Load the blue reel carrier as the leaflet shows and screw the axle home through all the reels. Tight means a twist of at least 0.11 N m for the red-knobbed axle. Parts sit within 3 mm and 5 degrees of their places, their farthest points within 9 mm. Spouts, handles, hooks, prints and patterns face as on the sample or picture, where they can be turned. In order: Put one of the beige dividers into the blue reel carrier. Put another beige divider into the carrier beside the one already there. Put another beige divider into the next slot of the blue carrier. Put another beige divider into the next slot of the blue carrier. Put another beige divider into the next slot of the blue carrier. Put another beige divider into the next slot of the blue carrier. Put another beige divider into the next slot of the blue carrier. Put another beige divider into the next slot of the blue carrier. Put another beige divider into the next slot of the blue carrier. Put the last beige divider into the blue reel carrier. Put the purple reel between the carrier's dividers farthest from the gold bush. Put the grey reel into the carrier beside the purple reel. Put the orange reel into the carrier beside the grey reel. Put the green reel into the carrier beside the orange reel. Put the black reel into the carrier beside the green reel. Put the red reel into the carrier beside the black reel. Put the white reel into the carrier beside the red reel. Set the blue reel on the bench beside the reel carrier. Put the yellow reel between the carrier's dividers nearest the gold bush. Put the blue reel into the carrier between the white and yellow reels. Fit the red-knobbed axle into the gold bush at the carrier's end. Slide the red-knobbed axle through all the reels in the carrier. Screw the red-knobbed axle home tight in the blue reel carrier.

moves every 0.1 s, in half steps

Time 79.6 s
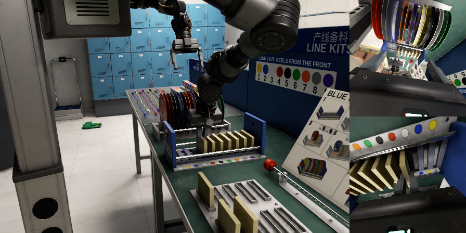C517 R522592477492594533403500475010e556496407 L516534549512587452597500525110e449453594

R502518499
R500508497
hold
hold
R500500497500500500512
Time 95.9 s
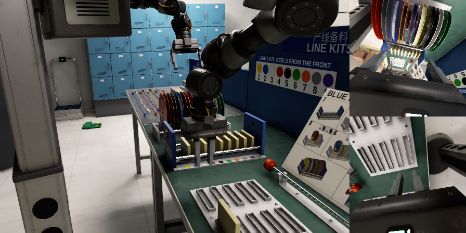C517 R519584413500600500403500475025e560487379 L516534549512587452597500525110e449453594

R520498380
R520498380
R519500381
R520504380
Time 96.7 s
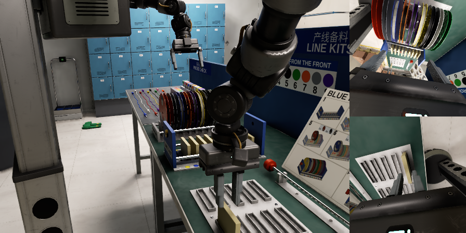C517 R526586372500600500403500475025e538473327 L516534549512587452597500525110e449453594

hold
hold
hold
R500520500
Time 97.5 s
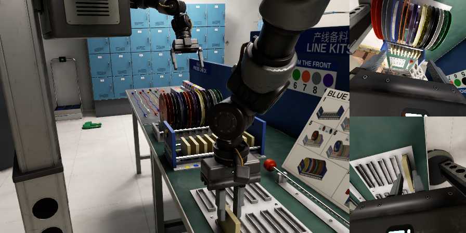C517 R527593372500600500403500475025e539477329 L516534549512587452597500525110e449453594

hold
hold
R500498500500500500475
hold
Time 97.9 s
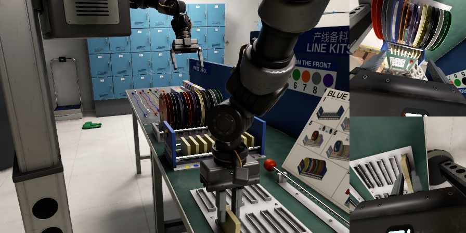C517 R527594372500600500403500475013e539478329 L516534549512587452597500525110e449453594

hold
hold
R500494500
R498464504
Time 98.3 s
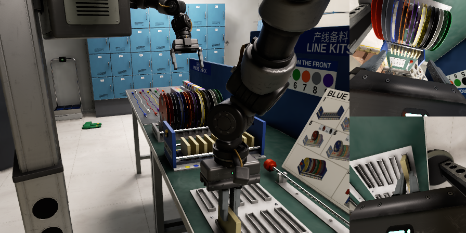C517 R527593372500600500403500475010e539478329 L516534549512587452597500525110e449453594

R496432514
R488426545
R480440578
R474462604
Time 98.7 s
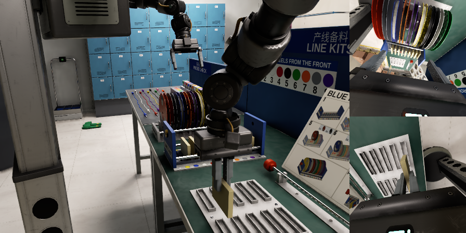C517 R524580382500600500403501475010e541474331 L516534549512587452597500525110e449453594

R473478613
R472486617e582542653
R470488616e572534673
R469488614e558528683
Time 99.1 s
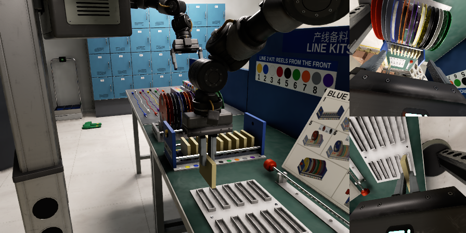C517 R518577405500600500403500475010e557482360 L517534549512587452597500525110e449453594

R469486614e540518684
R469486614e522512679
R469486614e507502671
R469488614e495492663
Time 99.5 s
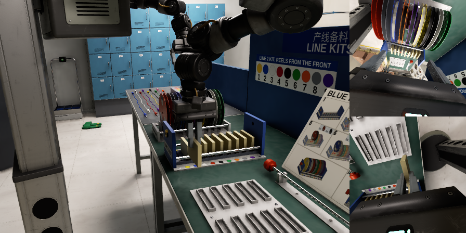C517 R512574428500600500403500475010e562485395 L516534549512587452597500525110e449453594

R469488614e487474659
R469488614e478470643
R469486614e469474627
R471486613e465482607
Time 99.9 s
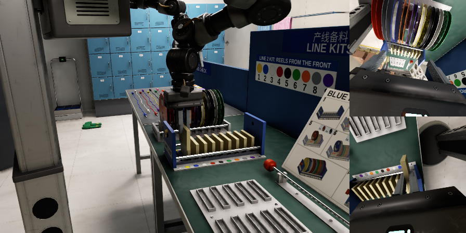C517 R506572451500600499403500475010e557480425 L516534549512587452597500525110e449453594

R471494610e461492592
R475524596e458516571
R477556578e458542547
R488576545e468556517
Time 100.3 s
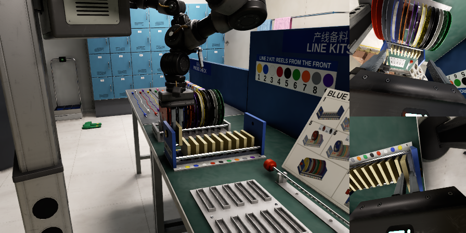C517 R501578469500600499403500475010e549483441 L516534549512587452597500525110e449453594

R497576515e478562493
R502550499e491546481
hold
hold
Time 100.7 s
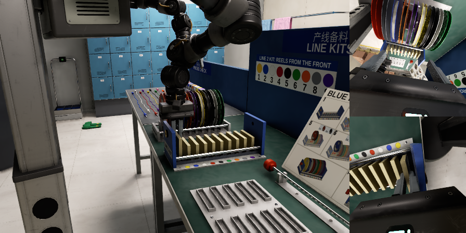C517 R501587470500600500403500475010e546491439 L516534549512587452597500525110e449453594

hold
R500500500
R500510500
R502528499
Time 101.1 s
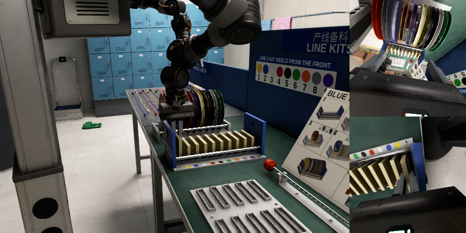C517 R501587470500600500403500475010e546492439 L516534549512587452597500525110e449453594

R500538497
R502536499
R500522500502500499500
hold
